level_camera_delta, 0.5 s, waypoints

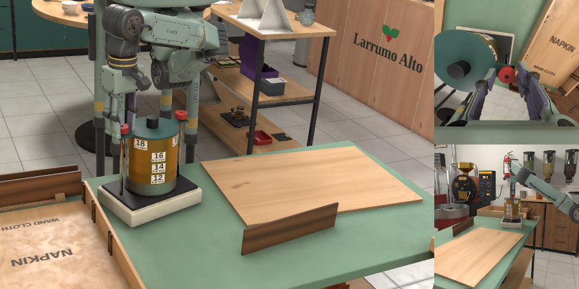R -177 567 1272, 0 100 0, -67 0 -74, 42. Base. Camera 805, 3 42 90, 100 -8 0

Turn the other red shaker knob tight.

R500500500500395500500 B500500500
